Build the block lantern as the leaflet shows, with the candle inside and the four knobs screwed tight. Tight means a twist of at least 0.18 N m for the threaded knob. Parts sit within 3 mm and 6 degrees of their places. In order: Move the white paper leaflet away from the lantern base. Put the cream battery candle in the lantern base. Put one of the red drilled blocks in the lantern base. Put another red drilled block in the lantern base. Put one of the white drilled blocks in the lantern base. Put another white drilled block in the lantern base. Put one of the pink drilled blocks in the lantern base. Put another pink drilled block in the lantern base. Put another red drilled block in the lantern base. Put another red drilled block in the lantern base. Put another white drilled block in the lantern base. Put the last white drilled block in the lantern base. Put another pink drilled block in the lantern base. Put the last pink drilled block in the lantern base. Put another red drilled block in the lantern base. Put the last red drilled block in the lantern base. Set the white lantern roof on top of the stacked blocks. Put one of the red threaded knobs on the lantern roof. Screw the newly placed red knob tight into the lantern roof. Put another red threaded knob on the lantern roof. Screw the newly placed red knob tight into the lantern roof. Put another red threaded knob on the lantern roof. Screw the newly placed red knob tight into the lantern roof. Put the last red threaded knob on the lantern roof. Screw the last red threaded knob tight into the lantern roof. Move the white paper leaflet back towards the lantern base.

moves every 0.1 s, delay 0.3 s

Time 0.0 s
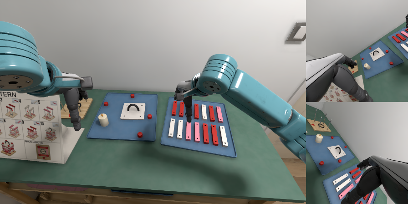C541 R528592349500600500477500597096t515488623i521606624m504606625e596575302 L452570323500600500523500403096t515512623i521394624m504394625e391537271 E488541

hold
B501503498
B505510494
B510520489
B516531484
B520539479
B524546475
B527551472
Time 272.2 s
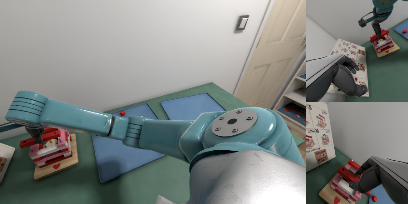C537 R404601333481598492451498587008t517531624i515563626m507545563e492586326 L406583266500600500577500437050t515486624i521421625m504421625e403568189 E441537

hold
R500502499
hold
hold
hold
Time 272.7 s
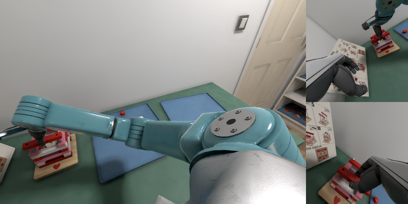C537 R404604333482598493448496585008t517531624i516562626m507545563e493587326 L406583266500600500577500437050t515486624i521421625m504421625e403568189 E441537

R500508500
R500515500
R500516500
R500510500t499511497i501488496
R500505499t500504499i501496499
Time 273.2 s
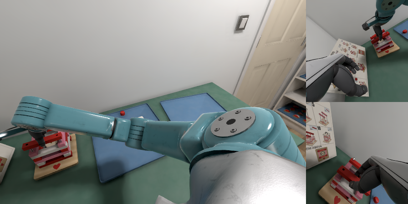C537 R404604333481598493448496585008t517531624i516563626m507545563e493588326 L406583266500600500577500437050t515486624i521421625m504421625e403568189 E441537

R500502500t500499500i500501500
Rt500499500
Rt500498500i500501500
Rt500498500i500502500
Rt500496500i500503500
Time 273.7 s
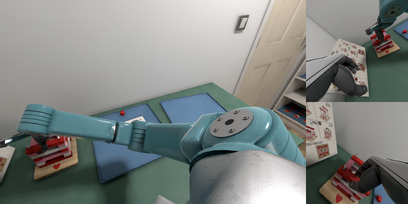C537 R404610333481598493448496585009t517530624i516564626m507545563e494589325 L406583266500600500577500437050t515486624i521421625m504421625e403568189 E441537

Rt500497500
Rt499498500m500499505
Rm500498507
Rm500498508
Rt499500500m499500503
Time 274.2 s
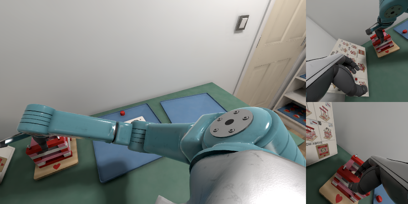C537 R404610333481598493448496585014t517527624i516567626m507545563e495589325 L406583266500600500577500437050t515486624i521421625m504421625e403568189 E441537

Rm499500502
Rm500500502
Rm500500502
Rm500500502
Rm500501502
R500499500
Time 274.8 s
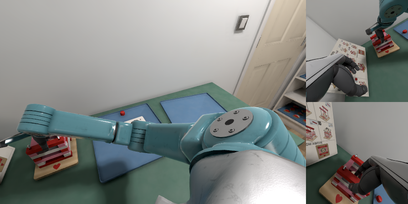C537 R404610333481598493448496585015t515526624i516568626m506543572e495589325 L406583266500600500577500437050t515486624i521421625m504421625e403568189 E441537

R500492500
R500483500m500500501
R500475500
R500471499
R500475499
R500482500
R500491501
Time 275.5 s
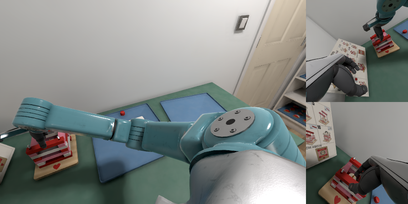C537 R404605333481598493448496585015t515526624i516568626m506543574e493587326 L406583266500600500577500437050t515486624i521421625m504421625e403568189 E441537

hold
R500500500
hold
hold
Rt500496501i500506501m500500504
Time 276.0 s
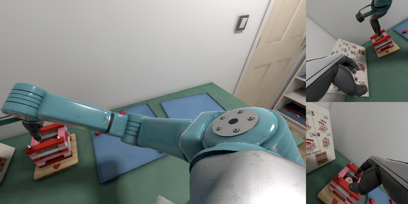C537 R404596333481598493448496585015t515526624i516568626m506543574e490584327 L406583266500600500577500437050t515486624i521421625m504421625e403568189 E441537

Rt499485502i502516502m499505522
Rt500474501i505528500m497527543
Rt500470499i505530498m498554545
Rt501475497i506520497m499552530
Rt500485497i504512498m503536510
Rm503519500
hold
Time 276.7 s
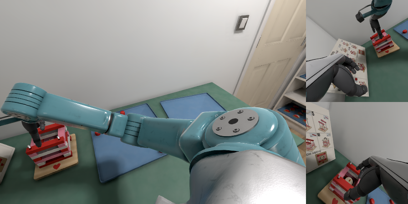C537 R404596333481598493448496585075t515498626i520599626m503578623e490584327 L406583266500600500577500437050t515486624i521421625m504421625e403568189 E441537

R502500501t500502501i501495501m501499499
R511502506t500509501i500490501m500490499e510501508
R521504513501500498500t500511501i500489500m500489500
R532507520501501497500t500513501m500488500
R540509523501501497500i500492499m500488500
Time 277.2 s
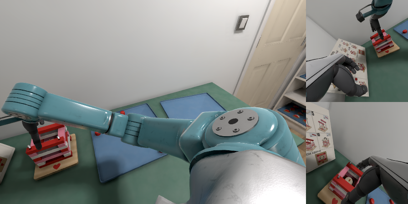C537 R405596333481598493448496585096t515489623i524601626m507603625e490584327 L406583266500600500577500437050t515486624i521421625m504421625e403568189 E441537

R543509525501501497500t500505499i500489500m500488500
R543509525501501497500t500502498i500487500m500488500
R543509526501501496500t500507499i500488500m500488500
R543510526501501496500t500510500i500488500m500488500e542498514
R543510525501502496500t500511500i500495500m500495500e543496513
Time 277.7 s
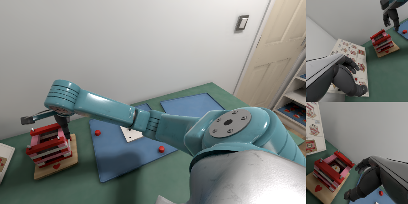C537 R424600345486599495449497586066t515504625i523585625m506584625e505587335 L406583266500600500577500437050t515486624i521421625m504421625e403568189 E441537

R543510525501502497500t500511500i500495500m500495500
R543510525500501497500t500510500m500498500
R543509526500501496500t500501500i500497500m500497500
R543510526501501496500t500505499i500494499m500495499
R542511526501501496500t500503500i500499500m500499500
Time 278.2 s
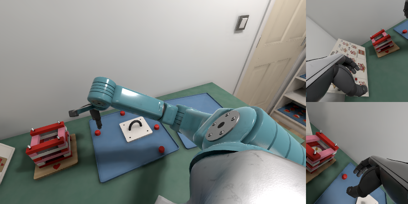C537 R447605359491600498451498587040t515517625i523572625m506572625e528587342 L406583266500600500577500437050t515486624i521421625m504421625e403568189 E441537

R542510525501501497500t500506499i500499499m500499499
R540510524501502497500t500501500i500502500m500502500
R533508519501501497500
R523506513501501498500m500502501
R512503507
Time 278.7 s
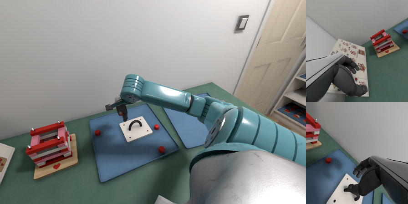C537 R467610371497600499452500588031t515523624i523569625m506569625e552580344 L406583266500600500577500437050t515486624i521421625m504421625e403568189 E441537

hold
hold
R500500500
hold
hold
R501509500e502500499
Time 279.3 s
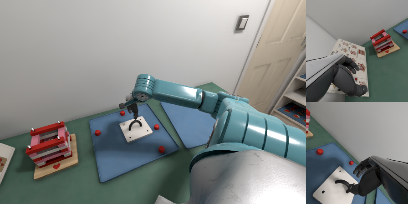C537 R478613378500600500453500588032t515523624i523570625m506570626e562575343 L406583266500600500577500437050t515486624i521421625m504421625e403568189 E441537

R502518500t500502501i500499501m500497500
R501521499t500504501i500497501m500496500
R501519499t500501500i500501500m500499500
R500516500t500507499i500497499m500496499
R500514500t500502500i500498500m500499500
R500508500t500501500
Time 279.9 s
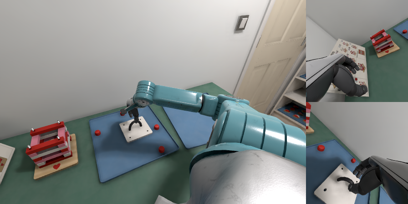C537 R478619377500600500453500589028t515525625i523568626m506568626e562576342 L405583266500600500577500437050t515486624i521421625m504421625e403568189 E441537

hold
hold
Rt500505500i500494500m500495500
hold
Rt500505500i500494500m500494500
Rt500505500i500494500m500494500
